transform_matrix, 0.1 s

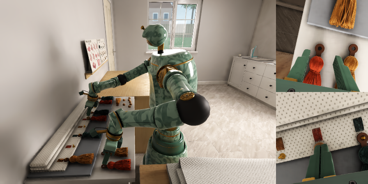R 592 30 843, 34 -1 -94, -4 -100 0, 0. L 402 417 844, 33 -1 -94, 0 -100 0, 43. Base. Camera 272 896 1350, -4 -93 -37, -100 4 -1
right matrix: 0.941 -0.037 0.335 0.592 -0.036 -0.999 -0.010 0.030 0.335 -0.003 -0.942 0.843; gripper: 0.000
left matrix: 0.943 -0.003 0.333 0.402 -0.001 -1.000 -0.005 0.417 0.333 0.005 -0.943 0.844; gripper: 0.043
base: 0.000 0.000 0.000

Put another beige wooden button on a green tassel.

right matrix: 0.933 -0.147 0.328 0.566 -0.139 -0.989 -0.047 0.003 0.332 -0.001 -0.943 0.847; gripper: 0.031
left matrix: 0.944 -0.003 0.331 0.385 -0.001 -1.000 -0.008 0.420 0.331 0.007 -0.944 0.840
